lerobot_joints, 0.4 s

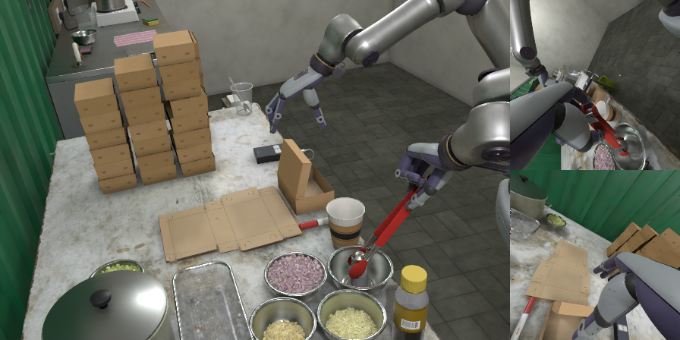R joints -13 28 92 -47 34 40, 627 -212 250, 0 0 -100, 100 0 0, 106, tips 16 -12 136, 28 115 137, 6 116 138, -18 116 134. L joints -23 6 123 23 22 -91, 410 99 230, 41 -1 -91, -12 99 -7, 0, tips 16 -35 136, 24 -66 137, 6 -32 79, -11 -28 71. Camera 604 888 777, 11 -85 -51, -99 -8 -9
{"right_j1.pos": -13.1, "right_j2.pos": 28.2, "right_j3.pos": 92.4, "right_j4.pos": -46.8, "right_j5.pos": 33.5, "right_j6.pos": 40.3, "right_grip.pos": 100, "right_thumb_x.pos": 16.4, "right_thumb_y.pos": -12.1, "right_thumb_z.pos": 135.7, "right_index_x.pos": 28.4, "right_index_y.pos": 114.7, "right_index_z.pos": 137.3, "right_middle_x.pos": 5.5, "right_middle_y.pos": 115.7, "right_middle_z.pos": 137.9, "right_ring_x.pos": -17.6, "right_ring_y.pos": 115.8, "right_ring_z.pos": 133.9, "left_j1.pos": -22.7, "left_j2.pos": 6.2, "left_j3.pos": 122.9, "left_j4.pos": 23.2, "left_j5.pos": 22.2, "left_j6.pos": -91.4, "left_grip.pos": 0, "left_thumb_x.pos": 16.0, "left_thumb_y.pos": -34.6, "left_thumb_z.pos": 136.1, "left_index_x.pos": 23.8, "left_index_y.pos": -66.3, "left_index_z.pos": 137.2, "left_middle_x.pos": 5.5, "left_middle_y.pos": -31.7, "left_middle_z.pos": 79.0, "left_ring_x.pos": -11.0, "left_ring_y.pos": -28.1, "left_ring_z.pos": 70.7}

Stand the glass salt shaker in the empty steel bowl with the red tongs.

{"right_j1.pos": -13.1, "right_j2.pos": 28.2, "right_j3.pos": 92.4, "right_j4.pos": -46.8, "right_j5.pos": 33.5, "right_j6.pos": 40.3, "right_grip.pos": 100, "right_thumb_x.pos": 16.4, "right_thumb_y.pos": -12.1, "right_thumb_z.pos": 135.7, "right_index_x.pos": 28.4, "right_index_y.pos": 114.7, "right_index_z.pos": 137.3, "right_middle_x.pos": 5.5, "right_middle_y.pos": 115.7, "right_middle_z.pos": 137.9, "right_ring_x.pos": -17.6, "right_ring_y.pos": 115.8, "right_ring_z.pos": 133.9, "left_j1.pos": -22.8, "left_j2.pos": 6.3, "left_j3.pos": 123.3, "left_j4.pos": 23.4, "left_j5.pos": 21.8, "left_j6.pos": -91.7, "left_grip.pos": 0, "left_thumb_x.pos": 21.7, "left_thumb_y.pos": -53.2, "left_thumb_z.pos": 130.0, "left_index_x.pos": 22.3, "left_index_y.pos": -49.3, "left_index_z.pos": 130.2, "left_middle_x.pos": 5.5, "left_middle_y.pos": -31.6, "left_middle_z.pos": 78.7, "left_ring_x.pos": -10.9, "left_ring_y.pos": -28.0, "left_ring_z.pos": 70.5}
